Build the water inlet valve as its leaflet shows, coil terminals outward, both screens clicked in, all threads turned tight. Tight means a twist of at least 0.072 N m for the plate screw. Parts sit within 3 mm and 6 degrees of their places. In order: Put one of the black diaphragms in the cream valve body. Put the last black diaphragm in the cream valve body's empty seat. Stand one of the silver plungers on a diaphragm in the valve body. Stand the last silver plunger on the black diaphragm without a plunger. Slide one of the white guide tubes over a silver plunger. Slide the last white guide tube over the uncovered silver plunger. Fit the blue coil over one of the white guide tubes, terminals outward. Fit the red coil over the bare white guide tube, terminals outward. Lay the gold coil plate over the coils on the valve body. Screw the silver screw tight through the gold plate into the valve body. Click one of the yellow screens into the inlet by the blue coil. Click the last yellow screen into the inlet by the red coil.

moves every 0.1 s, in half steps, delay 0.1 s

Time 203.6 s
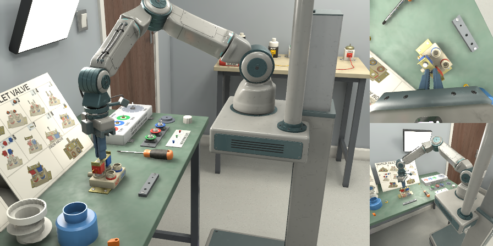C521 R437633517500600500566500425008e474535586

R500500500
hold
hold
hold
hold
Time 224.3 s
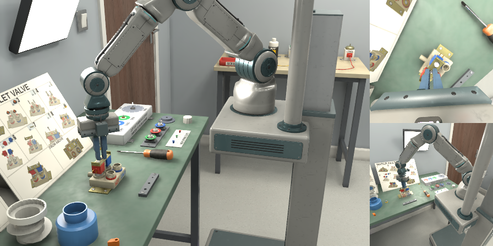C521 R436634517499600499594501535007e498517544

R504502497500614498500
R506502497500614498500
R506504497500616498500
R506504497500608498510
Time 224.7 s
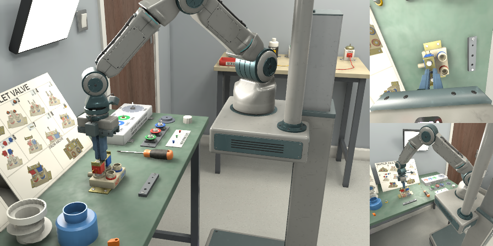C521 R436634517499600500591500458007e501518537

R506502497500570498505
R504504497502530498500
hold
hold
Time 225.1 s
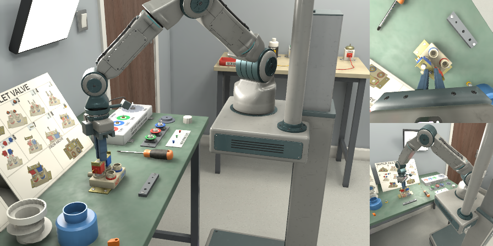C521 R437634517500600500557500418013e504520533

hold
R502492500498482500500
R502484500498462500505
R502486498498428500500
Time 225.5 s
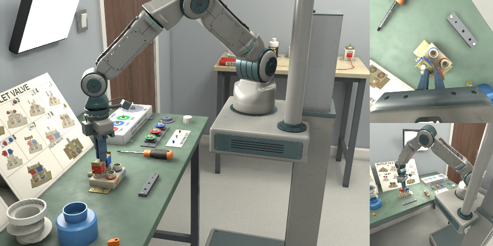C521 R437634517500600500560500420013e504519533

R502492498500398500500
R498500500500382500500
R498498502500380500500
R500498502498380500500
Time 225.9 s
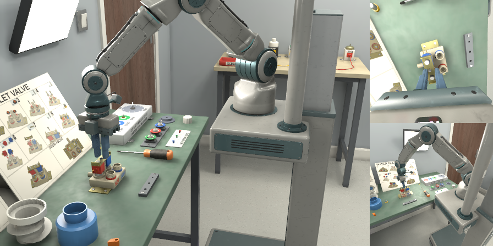C521 R437632517500600500595500469018e502517538

R500498502498380500500
R500500500498380500500
R500500500498380502500
R500500500500380502500
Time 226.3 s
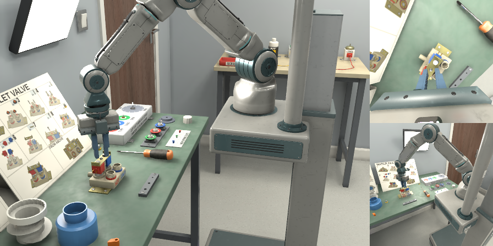C521 R437632517500600500587500550018e498516546

R500500502500380502500
R500500500500380500500
R500500500500380500500
R500498500500380500500
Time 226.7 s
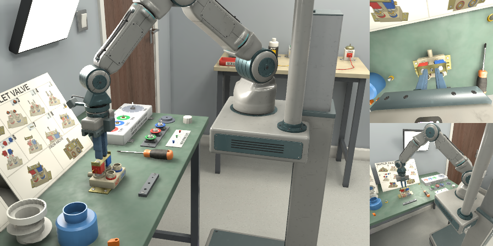C521 R437632517500600500521500598018e494516553

R500500500500380500500
R500500502500380500500
R500500502500380500500
R500498500498380500500
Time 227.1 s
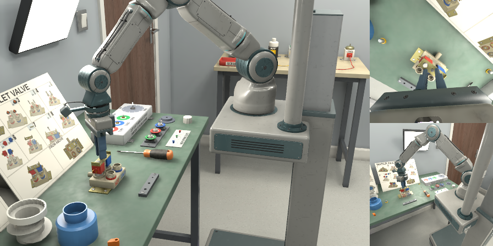C521 R437632517500600500442500582018e490517560

R500500500498380500500
R500500502500380500500
R500500502500380502500e477518539
R500498500500380502500
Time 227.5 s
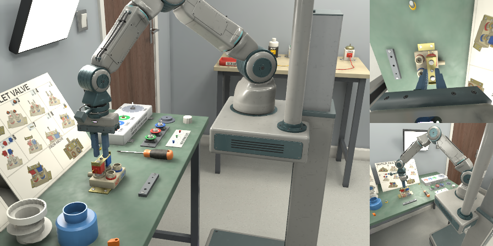C521 R437632517500600500401500512018e486519567

R500500500500380500500
R500500500500380500500
R498500500500380500500
R500500502500380500500
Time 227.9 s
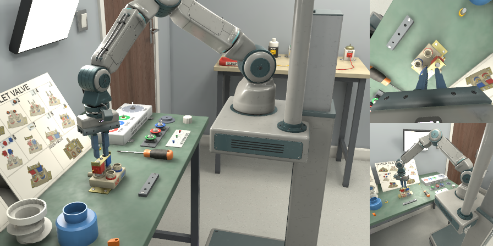C521 R437632517500600500424500434018e481524575

R500500500500380500500
R500500500500380500500
R498500500498380500500
R500500502498380500500
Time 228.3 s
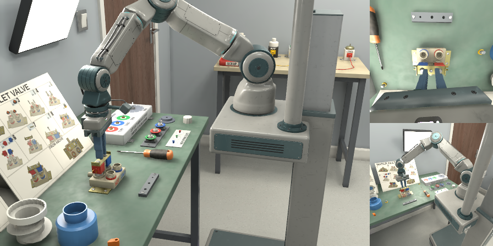C521 R437632517500600500498500400018e478529581

R502502500500388500500e484532528
R500508500500426500500
R500516500500468500500
R500512500
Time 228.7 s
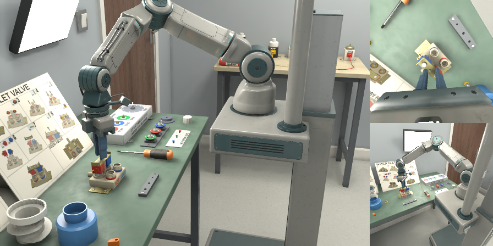C521 R437633517500600500564500423018e475535586

R502506500
hold
R500500500500502500482
R500500500
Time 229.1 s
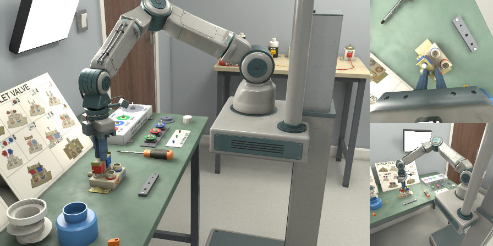C521 R437634517500600500566500425018e474535586

hold
hold
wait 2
R502500500500544500500
R502500500500588500500
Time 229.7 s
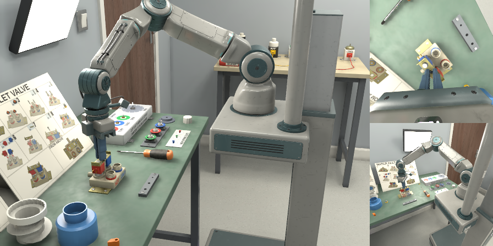C521 R437634517500600500566500425007e474535586

R502500500500612500500
R502500498500614500500
R502500498500616500500
R502500498500616498500
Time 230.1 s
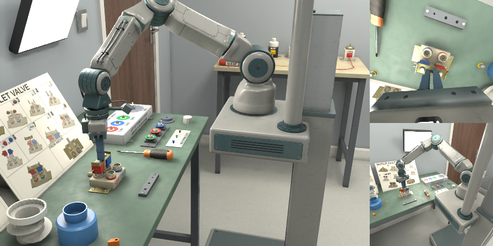C521 R436634517500600500505500400007e477530581

R502500498500616498500
R502500498500616498500e515480474
R502500498500616500500
R504500497500616500500
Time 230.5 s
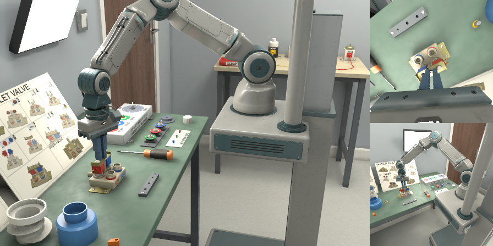C521 R436634517500600500431500427007e480525575

R504500497500616500500
R504500497500614498500
R504502497500614498500
R504502497500616498500
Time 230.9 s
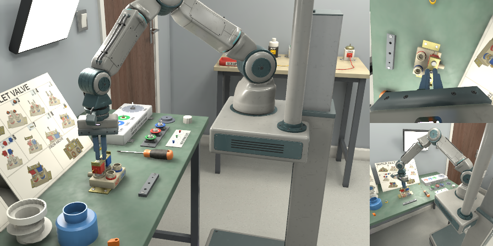C521 R436634517500600500400500499007e484521569

R504502497500616498500
R504502497500616498500
R504502497500614498500
R504502497500614498500
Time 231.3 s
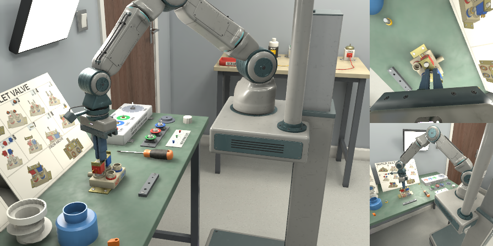C521 R436634517500600500429500571007e488519562

R504502497500616498500
R504502497500616498500
R504502497500616498500
R504502497500614498500
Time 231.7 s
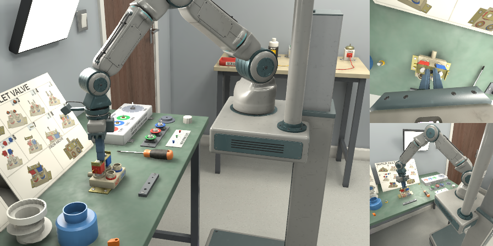C521 R436634517500600500501500600007e492517554

R504502497500614498500
R504502497500616498500
R504502497500616498500
R504502497500610498500
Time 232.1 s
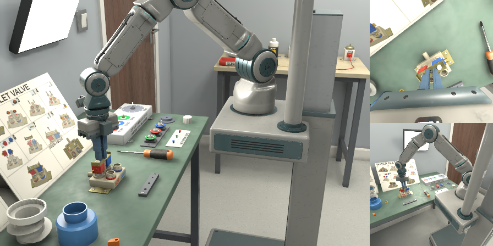C521 R436634517499600499572501569007e496517547

R504502497500586498500
R504502497500558498500
R504502497500542498500
R506502497500538498500
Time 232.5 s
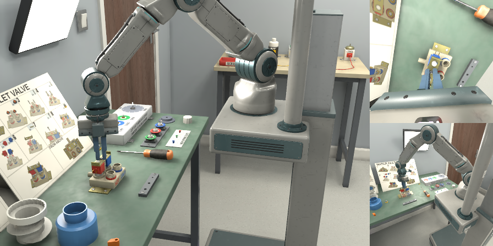C521 R436634517499600499599501515007e499517542

R506502497500538498500
R506502497500542498500
R506502497500566498500
R506502497499594496500e511508476
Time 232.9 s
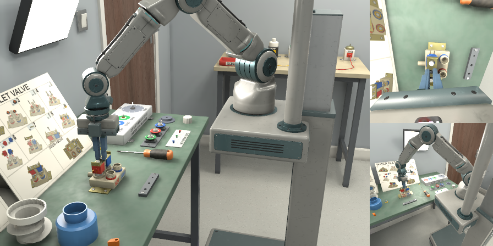C521 R436634517499600500599501487007e501518539

R506504497499610496500
R506504497499608496510
R506504497502572498505
R504504497
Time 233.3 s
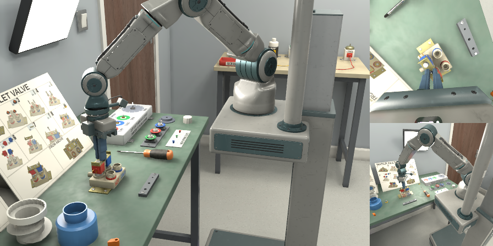C521 R436634517499600499568500427012e504519534

hold
hold
hold
R502492498498484500500
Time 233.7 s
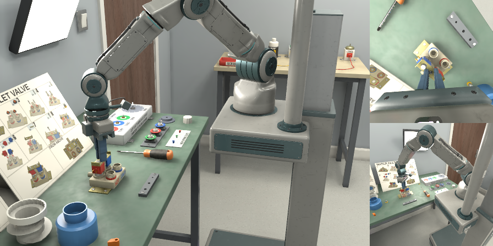C521 R437634517500600500558500418013e504520532

R502484498498464500505
R502484498498428500500
R500490500500398500500
R498498502500382500500
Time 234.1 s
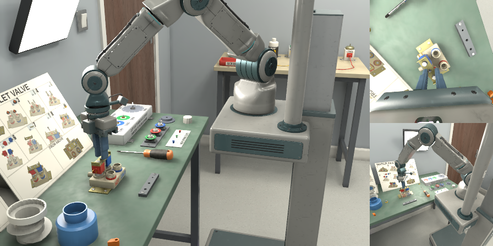C521 R437632517500600500581500442018e504518534

R498500502500380500500
R500498500498380500500
R500498500498380500500
R500498500498380500500
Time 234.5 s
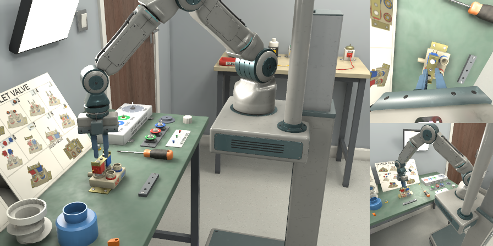C521 R437632517500600500598500521018e500516541

R500500502500380502500
R500500502500380502500
R500500502500380500500
R500500500498380500500
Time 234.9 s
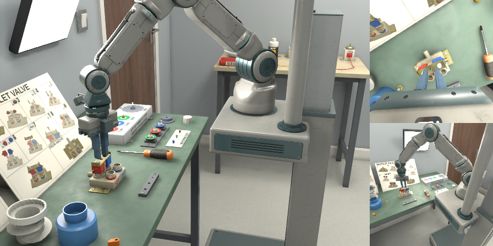C521 R437632517500600500550500586018e496516549

R500500500498380500500
R500500500500380500500
R500498500500380500500
R500500500500380500500
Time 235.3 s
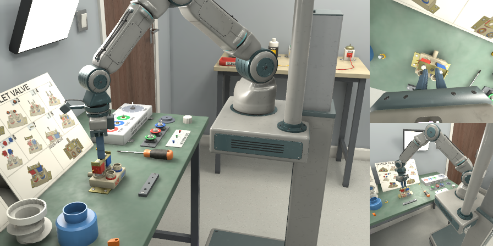C521 R437632517500600500470500595018e492516556

R500500502500380500500
R500500502500380502500e477512541
R500500500498380502500
R500500502498380500500
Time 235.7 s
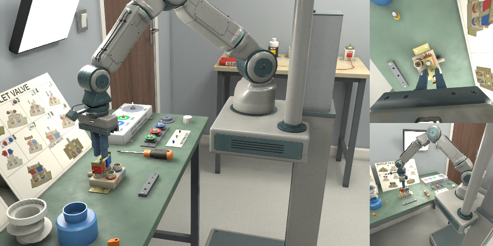C521 R437632517500600500409500542018e488518564

R500498500500380500500
R500498500500380500500
R500500500500380500500
R500500502500380500500
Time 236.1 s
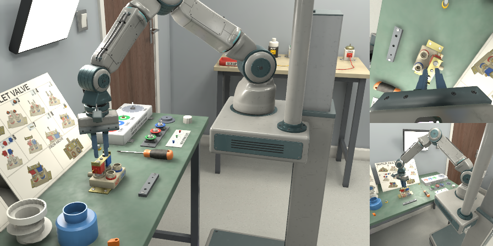C521 R437632517500600500408500461018e484521571

R500500500500380502500
R500500500500380502500
R500500500500380500500
R500500500500380500500
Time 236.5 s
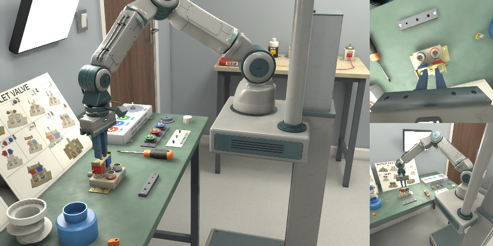C521 R437632517500600500467500406018e480526578

R500500500498380500500
R500500502500380500500
R500502502500388500500e482532529
R500510500500426500500
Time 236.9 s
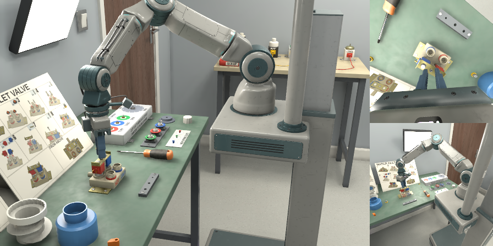C521 R437632517500600500548500412018e476531584

R500518500
hold
R500506500500500500500
hold
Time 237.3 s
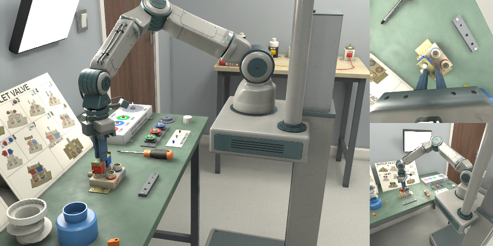C521 R437634517500600500566500425018e474535586

R502500500500500500482
hold
hold
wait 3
R502500498500544500500
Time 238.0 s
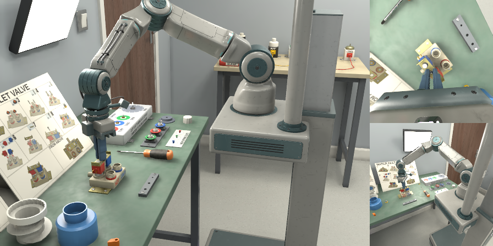C521 R437634517500600500566500425007e474535586

R502500498500588500500
R502500498500614500500
R502500498500616500500
R502500498500616500500
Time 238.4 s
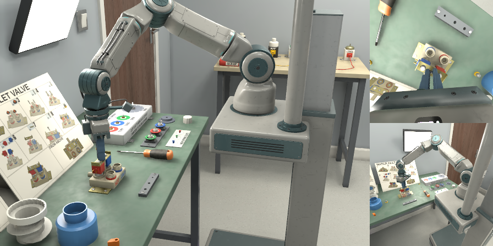C521 R437634517500600500524500403007e476531582

R502500498500616500500
R502500498500616498500
R502500498498616498500e515482474
R502500498500616500500
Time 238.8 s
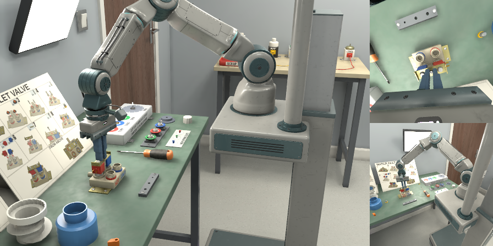C521 R436634517500600500447500415007e480526576

R502500498500616500500
R502500498500616500500
R504500497500616498500
R504500497500616498500
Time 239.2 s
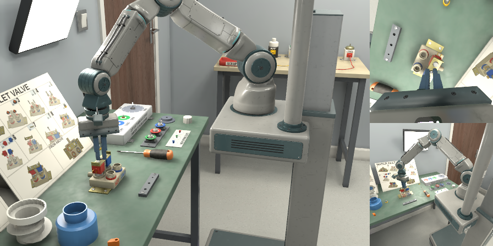C521 R436634517500600500402500479007e483522570

R504502497500616498500
R504502497500616498500
R504502497500616498500
R504502497500616498500
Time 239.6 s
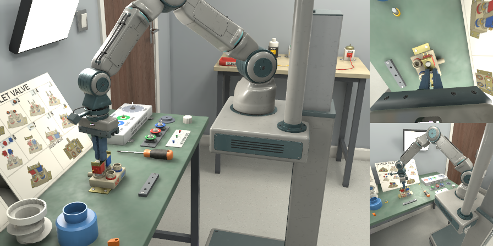C521 R436634517500600500417500555007e487519563

R504502497500610498500
R504502497500586498500
R504502497500558500500
R504502497500542500500
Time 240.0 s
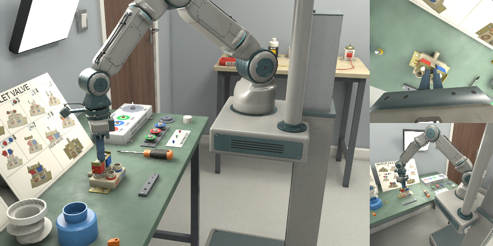C521 R436634517500600500474500597007e491518557

R504502497500538498500
R504502497500538498500
R504502497500542498500
R504502497500568498500
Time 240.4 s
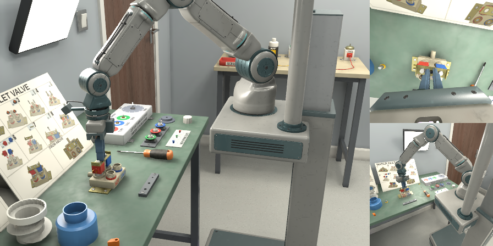C521 R436634517500600500503500600007e492517554

R504502497500596498500
R504502497500612498500
R504502497500614498500
R504502497500614498500
